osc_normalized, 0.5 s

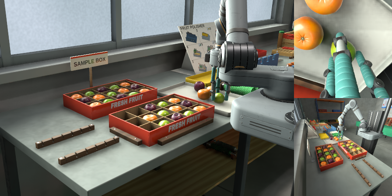R 410 -177 35, 0 0 -100, -25 -97 0, 49. Base. Camera -337 1021 497, 66 -67 -33, -71 -71 1

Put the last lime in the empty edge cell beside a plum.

[0.022, 0.101, 0.275, 0.000, 0.001, -0.014, 0.28, 0.000, 0.000, 0.000]
